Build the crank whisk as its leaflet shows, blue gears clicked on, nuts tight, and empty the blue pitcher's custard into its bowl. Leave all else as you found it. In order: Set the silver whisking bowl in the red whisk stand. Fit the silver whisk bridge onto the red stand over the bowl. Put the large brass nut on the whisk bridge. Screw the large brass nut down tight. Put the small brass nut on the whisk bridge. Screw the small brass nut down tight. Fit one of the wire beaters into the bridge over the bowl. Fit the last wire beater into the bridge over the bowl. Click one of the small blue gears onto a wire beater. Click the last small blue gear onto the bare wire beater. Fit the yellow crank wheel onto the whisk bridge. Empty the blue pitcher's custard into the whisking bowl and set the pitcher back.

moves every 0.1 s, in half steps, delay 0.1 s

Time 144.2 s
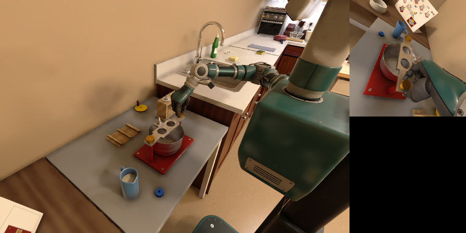C535 R521619422501600500421500439010t508529625i522563625m507545569r490542562l478541556e619571448

Rt511517495
Rt505500500i498502500
Rt504497499i498505500
Rt503496500i499505500
Rt497497500i504503500
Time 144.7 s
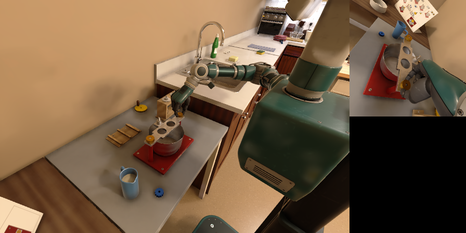C535 R521619422501600500421500439015t516527625i515567625m507545569r490542562l478541556e619571448

Rt489501500i511499500
Rt484506500i515495500
Rt486508500i513493500
Rt494509499i505491499
Rt505512499i497488498
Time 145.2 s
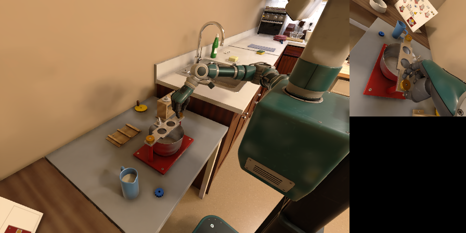C535 R521619422501600500421500439012t501529625i530565625m507545569r490542562l478541556e619571448

Rt511515498i492485496
Rt514511499i493489496
Ri494491496
Rt513510498i494491496
Rt514511497i494491495
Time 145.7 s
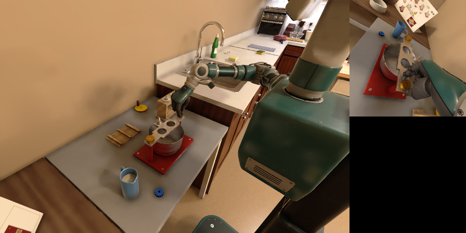C535 R522619422501600500421500439004t502533625i528558625m507545569r490542562l478541556e619571448

Rt515512496i493490495
Rt515513496i493490495
Rt515514496i493489496
Rt514515495
Rt513517495i496487496
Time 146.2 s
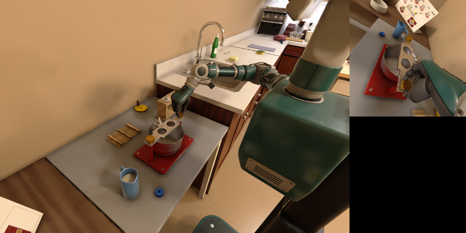C535 R522619422501600500421501439010t507529624i521562625m507545569r490542562l478541556e619571448

Rt508516496i498487496
Rt508510497i499493497
Rt507500499i499502499
Rt507496500i499506500
hold
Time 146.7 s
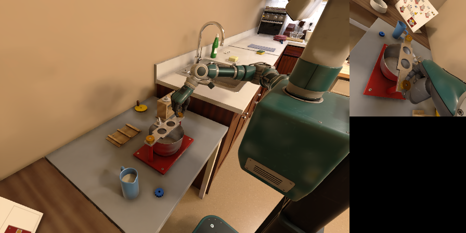C535 R521619422501600500421500439013t512527624i516565625m507545569r490542562l478541556e619571448

Rt501498500
Rt499499500
hold
R500500497t500500501
Rt499500500m500499504r500500502l500499501
Rr500498504l500500502
Rt499502500m499499504l500499503
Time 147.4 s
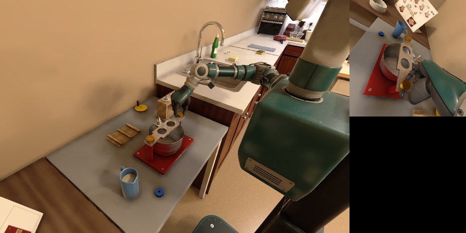C535 R521619422501600500421500439019t516524625i515570625m507545570r490542563l478540556e619571448

Rt499505500i500496500r500499502
hold
Rt500505500
Rt500499500i500496500
Rt500502499i500499500
Rt500507498i500494499m500500499r500500499l501500499
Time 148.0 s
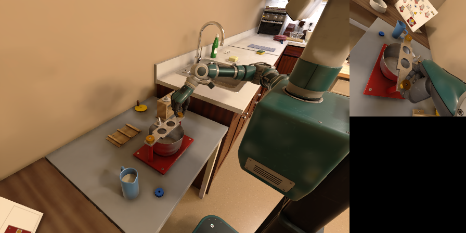C535 R521619422501600500421500439014t515526625i515567625m506544574r490540566l478539559e619571448

Rt501514497i501490497m500500497r500500497l501500497
Rt501516496i502487496
Rm500500497r500500497l501500497
Rm500500497r500500497
Rm500500497r500500497l500500498
Rt502515496m500500497r500500497l500500498
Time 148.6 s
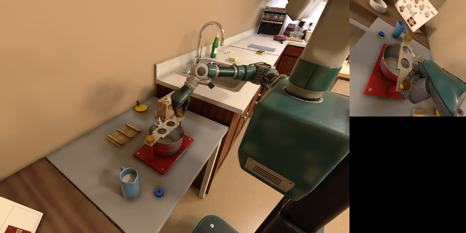C535 R521619422501600500421500439011t515528624i516565625m506544569r490540562l479539555e619571448

hold
Rm500500497r500501497l500501498
hold
Rm500500497l500501498
Rm500501498r499501499l500501499
hold
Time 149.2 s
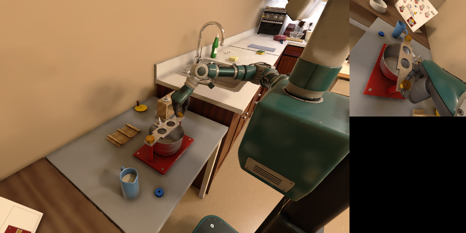C535 R521619422501600500421500439011t515528624i516565625m506544564r490540558l479541552e619571448

hold
Rm500501499r500501499l500501499
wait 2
Rt501512497i501489497m500500501r500500501l500500501
Rt500498500i500502500m500499502r500499502l500499502
Rt499495500i501505500m500499503r500499503
Rt495497500i506504500m500500503l501499502
Rt489501500i511500500r500500502
Rt485506500i514494500m500500502r500500502l501500502
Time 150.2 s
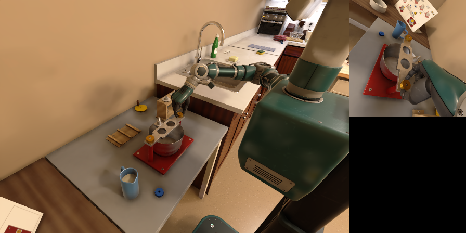C535 R521619422501600500421500439017t513525624i517569625m506545565r490541559l478541553e619571448

Rt487508500i511492500m500500502
Rt496509500i503491499r500500502
Rt507512499i496488497m500500501l500500501
Rt512515498i492486496m500500501
Rt514509499i494490497
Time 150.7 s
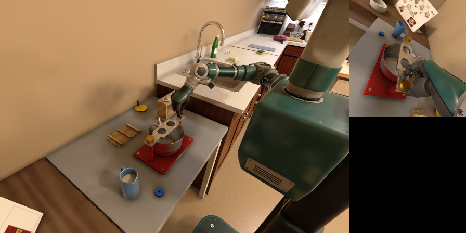C535 R521619422501600500421500439003t499534625i530558624m506545568r490541562l479541555e619571448

Rt513509499i494490497
Rt514509498i494491496
Rt514510498i493490496m500500501
Rt515511497i493490495r500500501
Rt516511496i493490495
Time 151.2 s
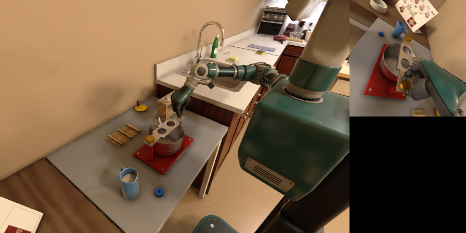C535 R521619422501600500421500439004t501533624i525559625m506545569r490541562l478541556e619571448

Rt518512496i494490495
Ri495489496l500500501
Rt519514497
Rt514513497i498489496
R500496500501502502500t514506499i498495498
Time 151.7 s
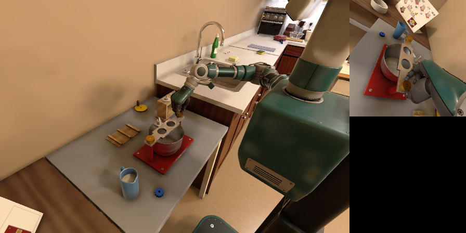C535 R521619422501600500421500438009t503530623i518562625m506545570r490541563l478541556e619571448

Rt514497501i497504500
Rt514495501i497508500
hold
Rt501498500
R500500497i500501500
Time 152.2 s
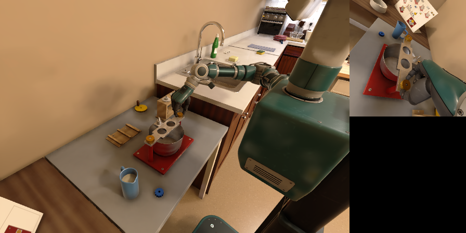C535 R521619422500600500421500439018t516525624i515570625m506545570r490541563l478541556e619571448

Ri501500500
Ri500500501
Rm500499504r500500502l500499501
Rl501498503
Rt500497500i500501500m500499504r500500502
Rt499495501i500504500l500500501
Rl500500501
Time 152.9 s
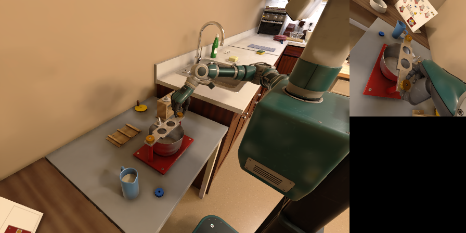C535 R521619422500600500421500439019t516523624i515571626m506544573r490541565l479539559e619571448

Rt500497500
hold
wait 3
R500498497
R498482501
R498464507503498503500
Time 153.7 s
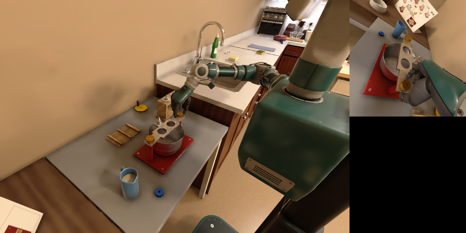C535 R521619422500600500421500439026t515518624i515575626m506543574r490541566l479539560e619571448

R489464533509496508500
R478476564517492514500
R471484583521490519500
R472486587521490521500
R474486589521490521500
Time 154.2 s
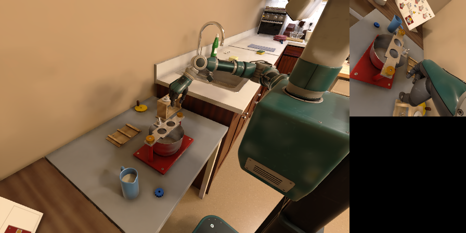C535 R516612438488599512425499434026t515518624i515575626m506543574r490541566l479539560e618569448

R472486590523490520500e493500501
R473492585523490520500e489498502
R476496579521490519500
R483508557515494514500
R491518529509496508500
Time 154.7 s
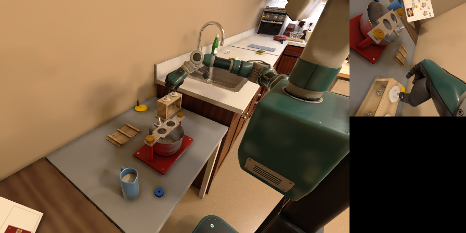C535 R509610463469591528432500427026t515518624i515575626m506543574r490541566l479539560e616570448

R495516510
hold
R500500497
hold
hold
R498510504
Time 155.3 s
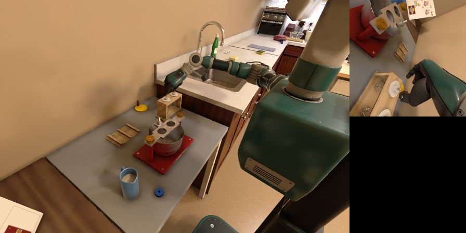C535 R508613465467589530433500426026t515518624i515575626m506543574r490541566l479539560e615572448

R495526510
R491538513500502503500
R486542512
R488536510500500500500
R490526506
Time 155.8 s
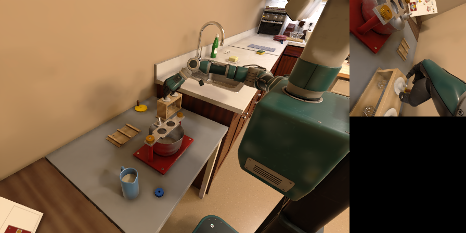C535 R505621469466589530432499426026t515518624i515575626m506543574r490541566l479539560e613575448

R494512502
R499504498
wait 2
Rt500502500i500497500
Rt500506500i500494500
R500498497i500494500
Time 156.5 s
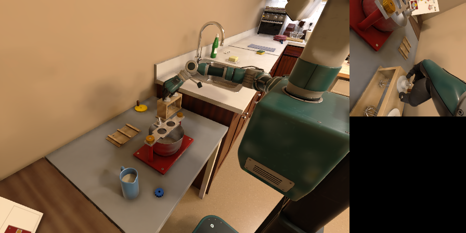C535 R504624470466589530432500426025t515519624i515574626m506543574r490541566l479539560e611577447

Rt500505500i500494500
Rt500504500i500494500
Rt500504500i500494500
Rt500504500i500493500
Rt500504500i500497499
